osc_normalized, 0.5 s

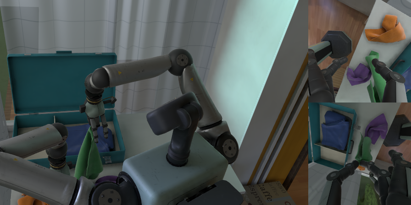R 507 57 409, 14 -4 -99, -99 0 -14, 1, tips 0 -11 144, 23 77 145, 0 8 145, -23 82 144. L 413 245 211, 0 -1 -100, 100 -3 0, 60, tips 0 40 145, 23 -103 129, 0 -38 147, -23 -102 130. Base. Camera -421 541 1320, 61 -53 -59, -57 -81 13

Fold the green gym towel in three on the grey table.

[0.002, 0.001, 0.064, 0.000, 0.000, 0.000, 1.00, 0.000, 0.000, 0.000, 0.000, 0.000, 0.000, 0.000, 0.000, 0.000, 0.000, 0.000, 0.000, 0.003, 0.001, 0.060, 0.000, 0.000, 0.000, 0.04, 0.000, 0.000, 0.000, 0.000, 0.000, 0.000, 0.000, 0.000, 0.000, 0.000, 0.000, 0.000, 0.000, 0.000, 0.000]
